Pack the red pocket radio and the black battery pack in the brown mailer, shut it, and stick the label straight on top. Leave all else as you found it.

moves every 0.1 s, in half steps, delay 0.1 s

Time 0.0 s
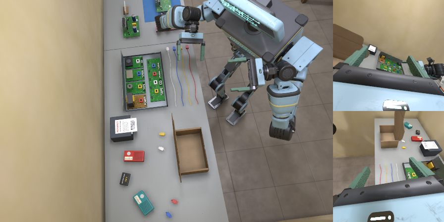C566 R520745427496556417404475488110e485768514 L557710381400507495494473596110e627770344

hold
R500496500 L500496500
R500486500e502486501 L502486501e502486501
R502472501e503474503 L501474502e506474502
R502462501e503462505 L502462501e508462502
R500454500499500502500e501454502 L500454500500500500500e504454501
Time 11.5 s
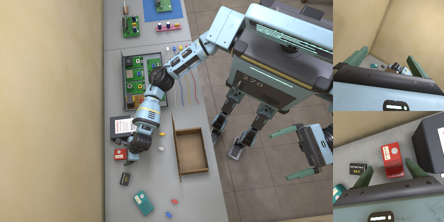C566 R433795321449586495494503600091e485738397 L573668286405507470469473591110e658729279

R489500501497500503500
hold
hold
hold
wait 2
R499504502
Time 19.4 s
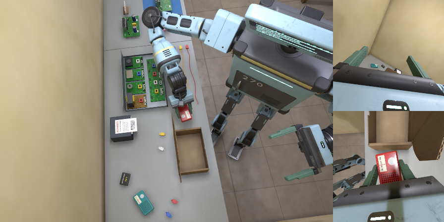C566 R513779364515590458405502470056e476713456 L572668286405507470469473591110e658729279

R523498403507520504500
R521498396507520504500
R518498397507518504500
R516496405507516504500
R511496426505514503500
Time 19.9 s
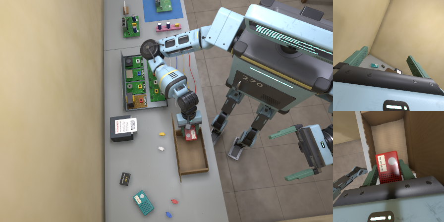C566 R518779337505593463401501487056e475731423 L572668286405507470469473591110e658729279

R508498453
R504500478500504500500
hold
hold
hold
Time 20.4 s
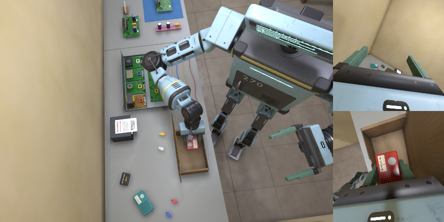C566 R519779331503593464400500491056e477733415 L572668286405507470469473591110e658729279

hold
hold
R500498500
R500496500
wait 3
R500502500500506500500
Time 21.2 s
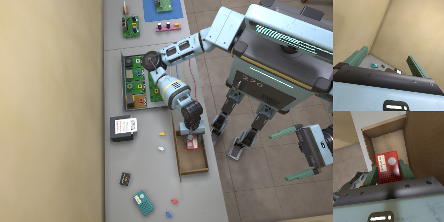C566 R519778331503593464400500491056e477733415 L572668286405507470469473591110e658729279

R500504500500512500500
R501508498498522501500
R499512498498530501500
R498524499498528499500
R499536498498524499500
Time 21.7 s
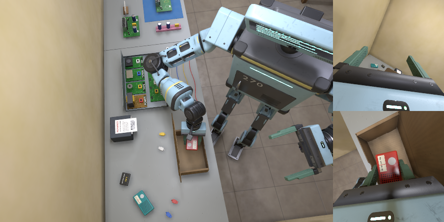C566 R519782330496593462401500511056e479737414 L572668286405507470469473591110e658729279

R499554496500514500500e513522499
R500566494500506500500e515522500
R499566496e514522504
R501560498e512522503
R501544498
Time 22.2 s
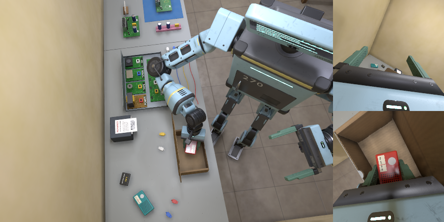C566 R518798329493592463402500518056e482743415 L572668286405507470469473591110e659729279

R502530501
R500518500
R500512500500500500514
hold
hold
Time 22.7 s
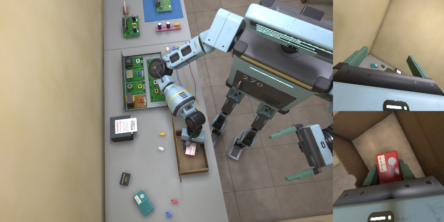C566 R518803329493592462402500518070e483745415 L572668286405507470469473591110e659729279

hold
hold
hold
R499486502
R500470506
R501450511
